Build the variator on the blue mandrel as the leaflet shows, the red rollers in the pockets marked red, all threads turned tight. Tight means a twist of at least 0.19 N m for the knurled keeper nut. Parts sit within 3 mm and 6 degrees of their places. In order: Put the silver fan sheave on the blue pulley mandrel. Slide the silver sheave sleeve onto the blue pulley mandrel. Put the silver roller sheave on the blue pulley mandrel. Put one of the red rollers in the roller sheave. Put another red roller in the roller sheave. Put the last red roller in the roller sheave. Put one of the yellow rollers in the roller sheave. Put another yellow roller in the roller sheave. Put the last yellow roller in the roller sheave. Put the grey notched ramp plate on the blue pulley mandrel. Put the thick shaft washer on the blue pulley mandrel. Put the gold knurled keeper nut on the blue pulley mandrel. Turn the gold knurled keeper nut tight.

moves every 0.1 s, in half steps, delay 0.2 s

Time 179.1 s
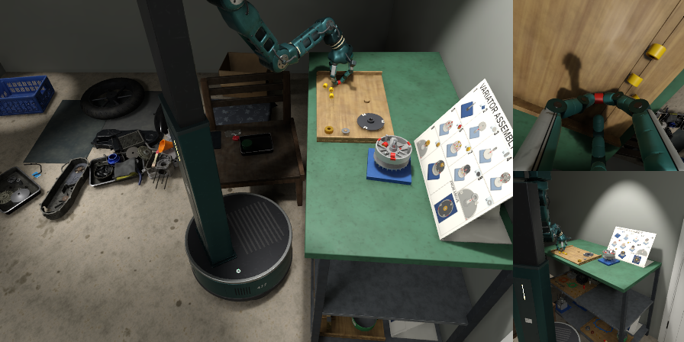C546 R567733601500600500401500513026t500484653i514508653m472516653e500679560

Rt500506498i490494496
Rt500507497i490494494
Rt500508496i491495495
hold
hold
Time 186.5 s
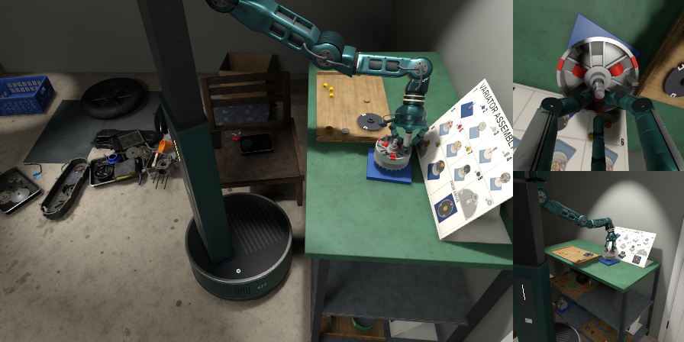C546 R601715479507599507528491596032t500480652i517510653m470517653e539647510

R493442516498492500500t500498500
R486462531498486502500
R479484551498476502500
R474502565498468502500
R472512570498466502500
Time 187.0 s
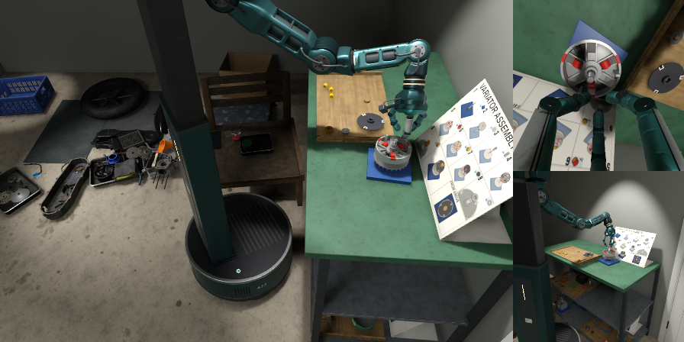C546 R598703485506600506517493598028t500478652i519511653m480512653e534656514

R472512570496464502500
R470512570496464502500
R472512568498464502500
R472510566498464502500
R474510567498466502500
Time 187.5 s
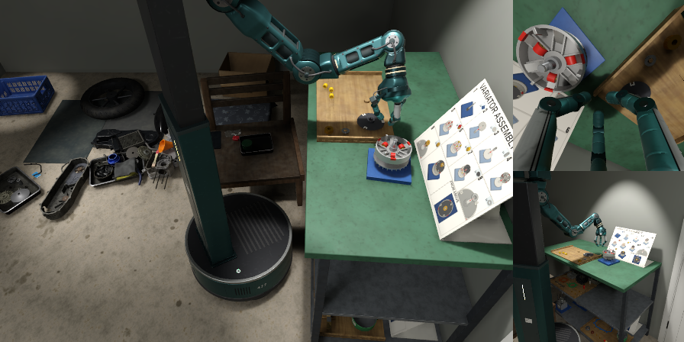C546 R590706504503600504483496599028t500478652i519511653m480511653e523670525

R474512567498466502500
R474510565498464500500
R474510563498464500500
R474510563498466502500
R474510563496466502500
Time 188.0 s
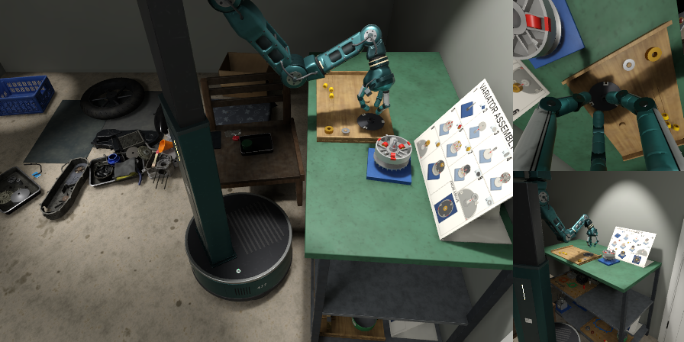C546 R583708520502600502454499589028t500478652i519511653m480511653e515677532

R474510561498464500500
R474510561498464500500
R474510561498464500500
R474510561498464500500
R476508559498466500500
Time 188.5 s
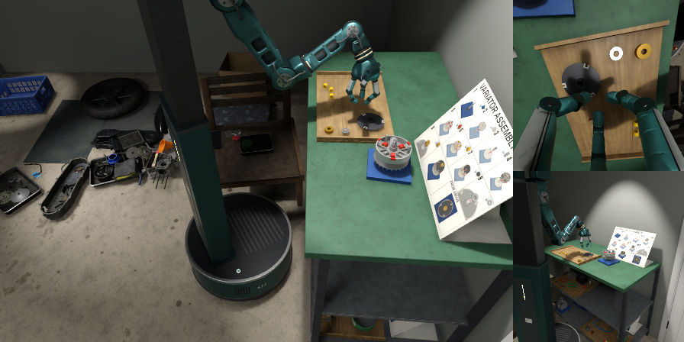C546 R575711539501600499425502566028t500478652i519511653m480511653e503683538

R476508557498466500500
R476510557498464500500
R476510559498464500500
R476510559498466500500
R476508557498466500500
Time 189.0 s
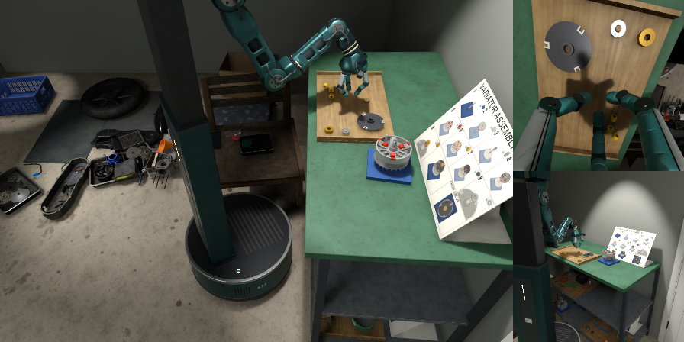C546 R568714555502600497407503537028t500478652i519511653m480511653e496686542

R476508557498464500500
R474510557498464500500
R476510557498466498500
R477508555498466498500
R476508557500464500500
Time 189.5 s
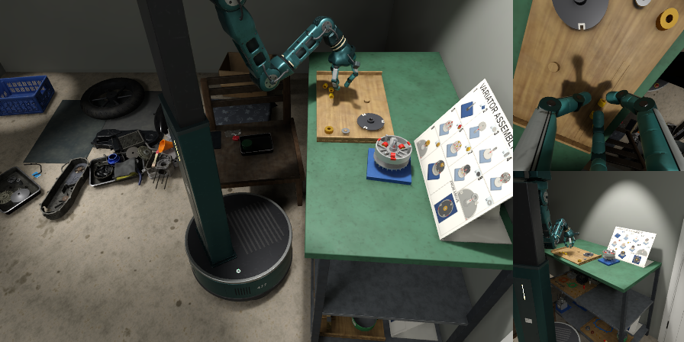C546 R562716571505600495400505504028t500478652i519511653m480511653e490688544

R476508557500464500500
R474510557498464500500
R476510557498466498500
R477508555498466498500
R479506547500470500500
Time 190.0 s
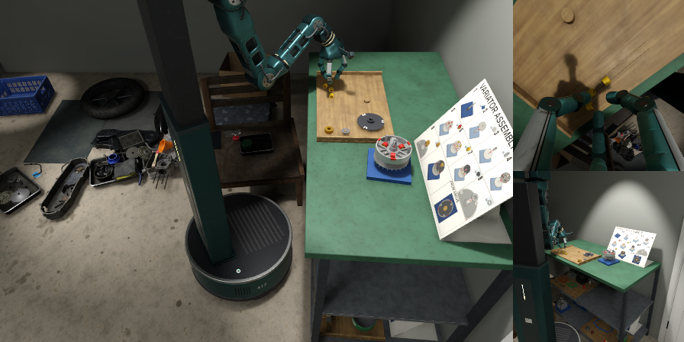C546 R555719586508600494405506470028t500478652i519511653m480511653e486688546

R484506537500476500500
R490504525500484498500
R495502516500490500500
R496502508
hold
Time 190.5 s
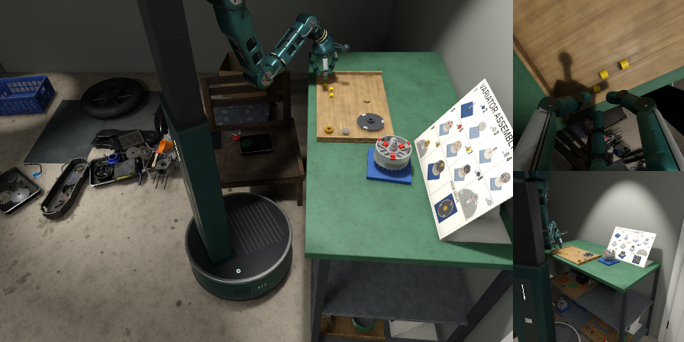C546 R551720596509599495413506451028t500478652i519511653m480511653e485688548

R500500500
hold
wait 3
R502520498504502506500
R504540498507504512500
R502546498507504512500
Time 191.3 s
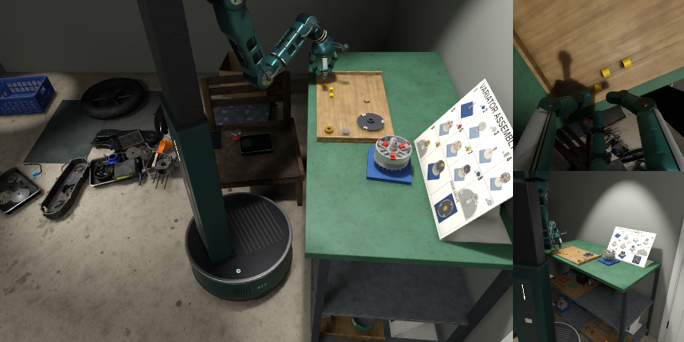C546 R551721596508600496413505451028t500478652i519511653m480511653e485688548

R502540498505502508500
R500532500
R500524500
R500512500500500500500
hold
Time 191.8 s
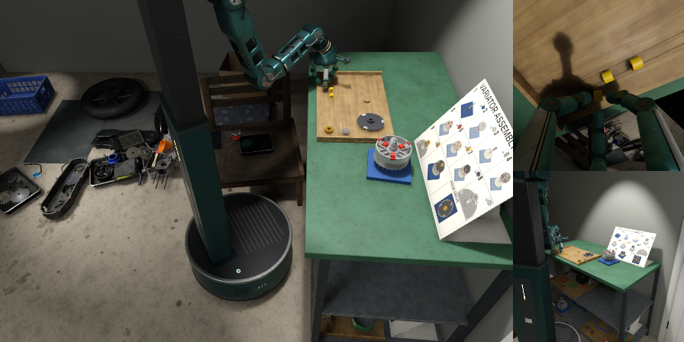C546 R551732596500600500411500453028t500478652i519511653m480511653e486688547

hold
Rt500508500i494496500m493504499
hold
Ri494496500m493504500
Rm494504501
Rt500503500i495497499
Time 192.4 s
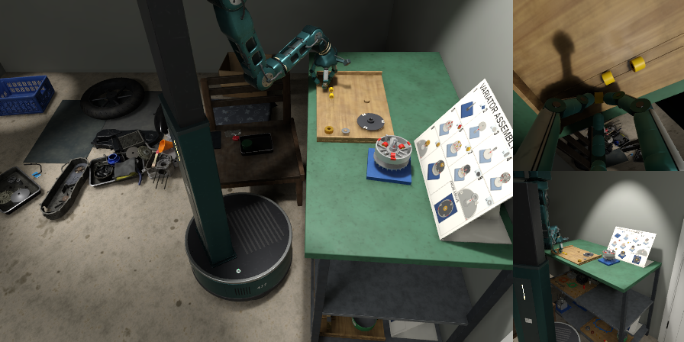C546 R551733596500600500411500454025t500484653i515509653m474515652e486688546

Rt500504499i493496498m497502500
Rt500506499i491495497
Rt500506497i490494495
Rt500507497i489494494
Rt500507495
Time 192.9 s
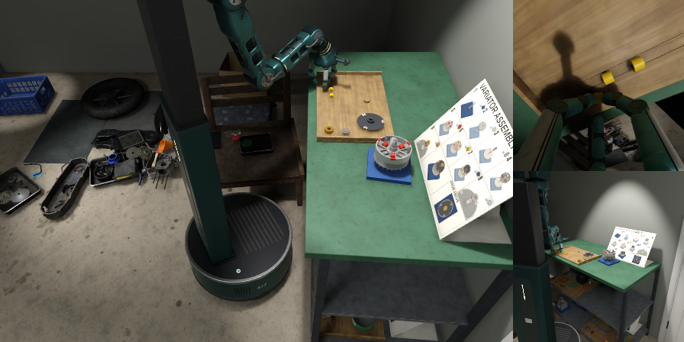C546 R551732596500600500411500454026t500485654i513508654m470517653e486688546

hold
hold
R502476492500502500500
R507452480500506500500
R517454459502516498500
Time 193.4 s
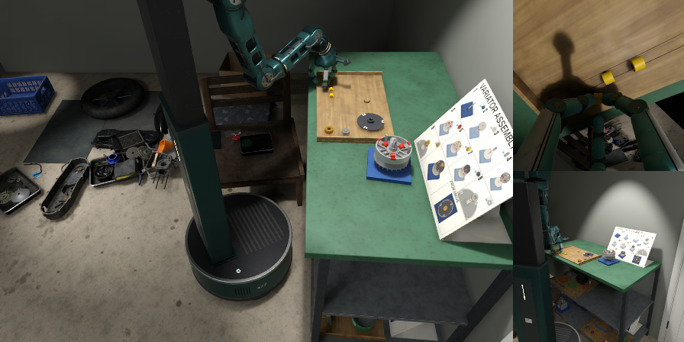C546 R552731595500600500411500454026t500485652i513507653m470517652e486688546

R524468435502524498500
R529474418502530498500
R531474412502534498500
R534474410502536496500
R534474410502536496500
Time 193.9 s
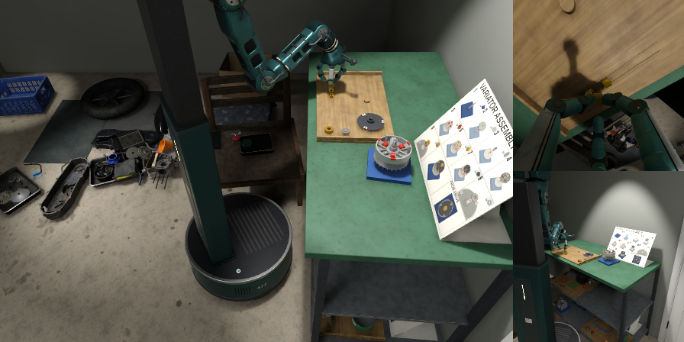C546 R558721577502600502403503476026t500485652i513507653m470517652e487689542

R534474410500534496500
R533474412500534496500
R534474410500534496500
R536474410500534496500
R534474410500534496500
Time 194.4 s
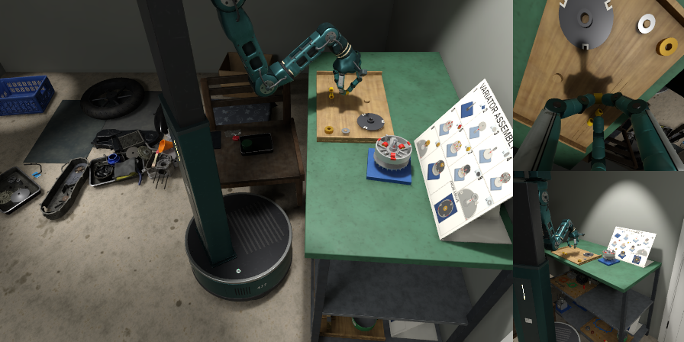C546 R568714552507600503401507510026t500485652i513507653m470517652e490688537

R534474408500534496500
R534474408500534496500
R536474408500534496500
R534474410500532494500
R534472408498530494500
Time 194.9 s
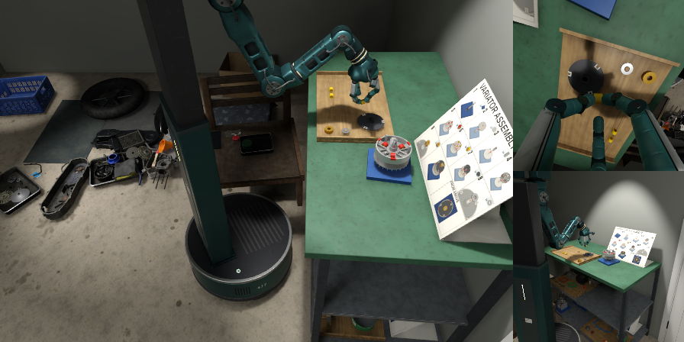C546 R578706527511599502409510541026t500485652i513507653m470517652e499685531

R534472408498530496500
R534474408498528496500
R536474410498528494500
R533474412498526494500
R529480422498522496500
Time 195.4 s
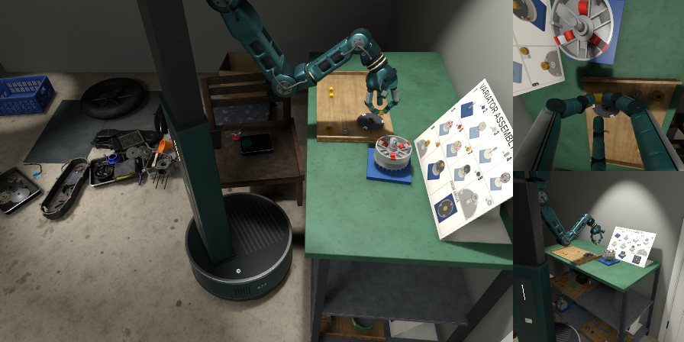C546 R588699501516599498425513565026t500485652i513507653m470517652e510680523

R524490435500518496500
R517514455500514496500
R510538475498508498500
R503558490
R500562498
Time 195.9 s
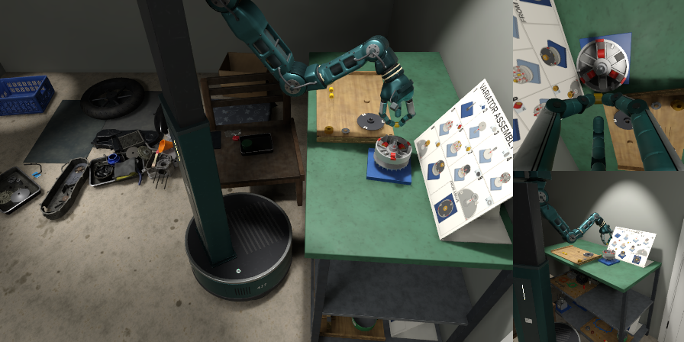C546 R594699486518598496436515575026t500485652i513507653m470517652e516675517

R500550502
R500532502
R500514500
R498504500
hold
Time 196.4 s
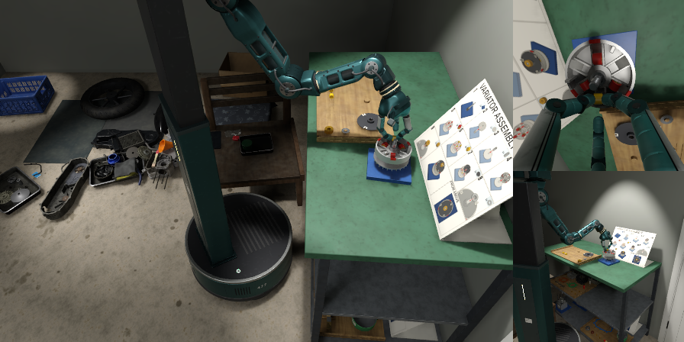C546 R594712485518598495436516575026t500485652i513507653m470517652e511678518

hold
hold
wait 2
R502504500502498504500
R502510500503494510500
R502510500
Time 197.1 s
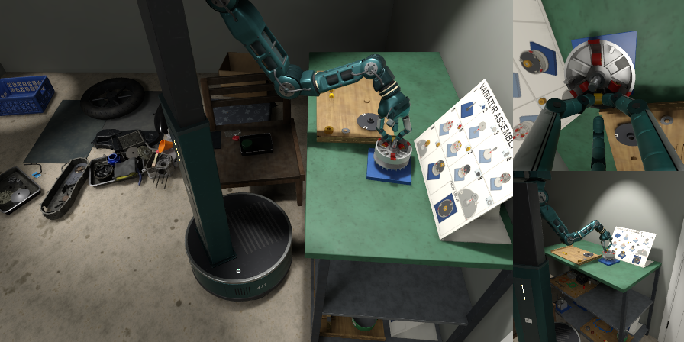C546 R594712485517598496436515575026t500485652i513507653m470517652e512678518

R502506500
R500504500
R498502500
R498502500
R498502500
